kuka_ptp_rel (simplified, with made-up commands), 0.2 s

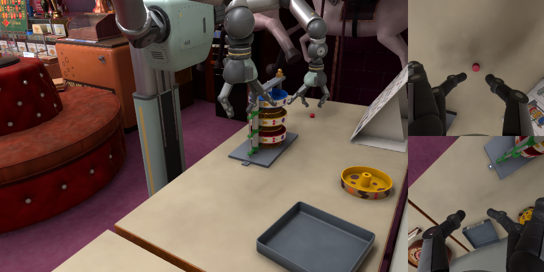R joints 134 46 -134 106 -74 26 83, 512 -317 1047, -1 0 -100, 51 86 -1, 41, tips 0 -30 145, 23 102 129, 0 29 147, -23 98 133. L joints 103 45 -123 98 -65 6 -18, 534 294 864, 1 0 -100, 94 34 0, 35, tips 0 27 145, 23 -98 133, 0 -25 147, -23 -102 129. Torso joints 731. Base. Camera 942 -1075 1385, -54 73 -43, 82 57 -6

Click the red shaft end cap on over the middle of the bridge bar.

R: GRIP(41.0)
L: PTP_REL {A1 -1.93, A2 -0.37, A3 -0.26, A4 -0.89, A5 1.45, A6 -1.11, A7 -0.35}
L: GRIP(34.9)
